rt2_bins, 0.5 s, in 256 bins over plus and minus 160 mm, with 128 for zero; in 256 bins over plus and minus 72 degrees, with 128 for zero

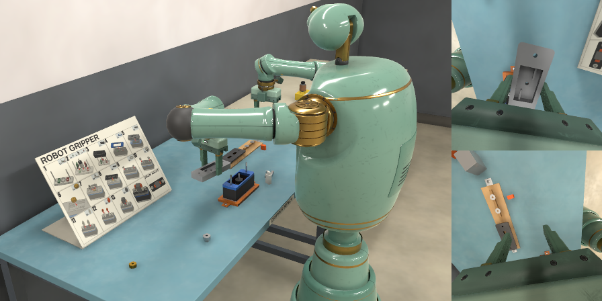R 445 -304 182, 1 -1 -100, -100 -2 0, 66. L 429 120 137, 0 0 -100, 98 -19 0, 56. Base. Camera -373 1303 845, 49 -77 -41, -85 -53 -2

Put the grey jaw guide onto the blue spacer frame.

0 128 128 128 128 128 128 103 124 74 133 128 128 146 153 128 128 128
